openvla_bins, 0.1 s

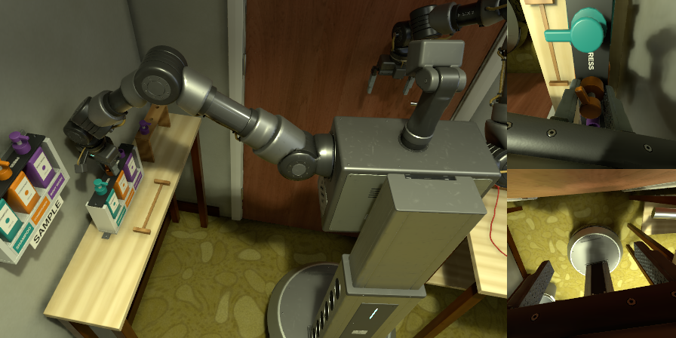R 446 -263 1301, -3 64 77, 100 4 1, 110. L -438 -1 1194, 3 53 85, -91 -34 24, 31. Base. Camera 1107, 3 -64 -77

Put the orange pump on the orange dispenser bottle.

128 128 128 128 128 128 255 128 128 128 127 153 159 2 128 128 128
